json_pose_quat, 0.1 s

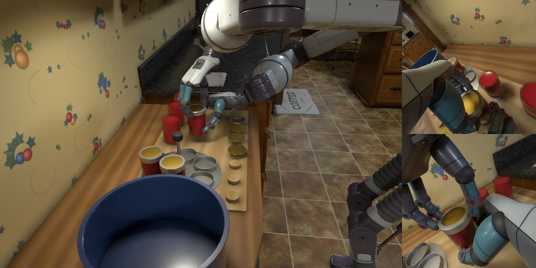R 695 257 65, 34 73 -60, 90 -43 -1, 58, tips 21 18 153, 29 97 155, 6 97 155. L 700 265 141, -1 0 -100, -26 -97 1, 64, tips 22 -16 153, 34 -100 154, 9 -100 155. Base. Camera 312 1083 551, 36 -79 -50, -92 -40 -4
{"right": {"position": [0.695, 0.257, 0.065], "rotation": [0.243, -0.758, -0.475, -0.376], "gripper": 0.058, "thumb": [0.021, 0.018, 0.153], "index": [0.029, 0.097, 0.155], "middle": [0.006, 0.097, 0.155]}, "left": {"position": [0.700, 0.265, 0.141], "rotation": [0.002, 0.991, -0.130, -0.006], "gripper": 0.064, "thumb": [0.022, -0.016, 0.153], "index": [0.034, -0.100, 0.154], "middle": [0.009, -0.100, 0.155]}, "base": [0.000, 0.000, 0.000]}

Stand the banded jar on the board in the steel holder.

{"right": {"position": [0.695, 0.257, 0.067], "rotation": [0.243, -0.757, -0.475, -0.377], "gripper": 0.043, "thumb": [0.024, 0.050, 0.147], "index": [0.029, 0.077, 0.151], "middle": [0.006, 0.084, 0.152]}, "left": {"rotation": [0.002, 0.986, -0.164, -0.006], "gripper": 0.047, "thumb": [0.021, -0.016, 0.153], "index": [0.034, -0.101, 0.154], "middle": [0.009, -0.101, 0.155]}}
